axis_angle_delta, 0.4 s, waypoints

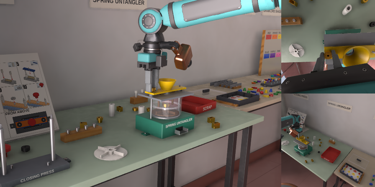R 547 200 166, 0 0 -100, 15 -99 0, 24. Camera -207 982 396, 70 -68 -23, -69 -72 2

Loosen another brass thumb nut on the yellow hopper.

position: 0.0 0.0 -0.1; rotation: -0.01 0.00 -1.00 9.7; gripper: 3.9
